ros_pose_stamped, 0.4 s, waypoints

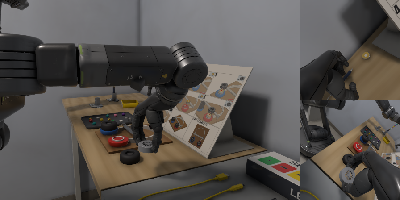R 534 -318 90, 0 0 -100, -48 88 0, 40, tips 15 19 124, 24 74 125, 6 74 125, -10 43 56, -22 42 51. L 676 312 74, -1 0 -100, -100 -2 1, 30, tips 16 -17 107, 16 -80 114, 6 -43 74, -10 -40 66, -21 -39 60. Base. Camera 461 -853 315, 14 97 -21, 99 -14 0
right_pose: {position: {x: 0.5341, y: -0.3183, z: 0.0904}, orientation: {x: 0.247, y: -0.969, z: 0.000, w: 0.001}}
right_gripper: {position: 0.0396}
right_thumb: {thumb_x: 0.0153, thumb_y: 0.0192, thumb_z: 0.1242}
right_index: {index_x: 0.0238, index_y: 0.0736, index_z: 0.1253}
right_middle: {middle_x: 0.0060, middle_y: 0.0741, middle_z: 0.1254}
right_ring: {ring_x: -0.0099, ring_y: 0.0425, ring_z: 0.0559}
right_little: {little_x: -0.0220, little_y: 0.0421, little_z: 0.0507}
left_pose: {position: {x: 0.6764, y: 0.3125, z: 0.0742}, orientation: {x: 0.715, y: -0.699, z: -0.001, w: 0.003}}
left_gripper: {position: 0.0298}
left_thumb: {thumb_x: 0.0161, thumb_y: -0.0170, thumb_z: 0.1071}
left_index: {index_x: 0.0156, index_y: -0.0803, index_z: 0.1139}
left_middle: {middle_x: 0.0058, middle_y: -0.0434, middle_z: 0.0743}
left_ring: {ring_x: -0.0100, ring_y: -0.0400, ring_z: 0.0662}
left_little: {little_x: -0.0215, little_y: -0.0386, little_z: 0.0598}
base: {forward: 0.0000, left: 0.0000, turn_left: 0.000}

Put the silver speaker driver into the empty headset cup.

right_pose: {position: {x: 0.5340, y: -0.3185, z: 0.0906}, orientation: {x: 0.247, y: -0.969, z: -0.001, w: 0.001}}
right_gripper: {position: 0.0248}
right_thumb: {thumb_x: 0.0185, thumb_y: 0.0533, thumb_z: 0.1132}
right_index: {index_x: 0.0217, index_y: 0.0554, index_z: 0.1204}
right_middle: {middle_x: 0.0061, middle_y: 0.0570, middle_z: 0.1199}
right_ring: {ring_x: -0.0100, ring_y: 0.0427, ring_z: 0.0558}
right_little: {little_x: -0.0216, little_y: 0.0421, little_z: 0.0506}
left_pose: {position: {x: 0.7236, y: 0.2641, z: 0.0465}, orientation: {x: 0.686, y: -0.728, z: 0.000, w: -0.001}}
left_gripper: {position: 0.0186}
left_thumb: {thumb_x: 0.0162, thumb_y: -0.0210, thumb_z: 0.1062}
left_index: {index_x: 0.0164, index_y: -0.0744, index_z: 0.1079}
left_middle: {middle_x: 0.0061, middle_y: -0.0434, middle_z: 0.0727}
left_ring: {ring_x: -0.0100, ring_y: -0.0400, ring_z: 0.0636}
left_little: {little_x: -0.0206, little_y: -0.0391, little_z: 0.0576}
base: {forward: -0.0002, left: -0.0002, turn_left: 0.000}
